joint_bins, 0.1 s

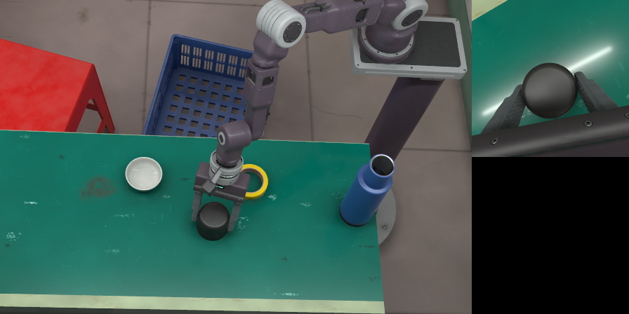R joints -27 66 21 99 -82 6 40, 484 371 41, 9 33 -94, 97 -26 0, 72. Camera 585 1023 1658, -8 -45 -89, -100 1 9

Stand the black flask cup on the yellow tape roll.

132 126 134 130 132 133 123 144
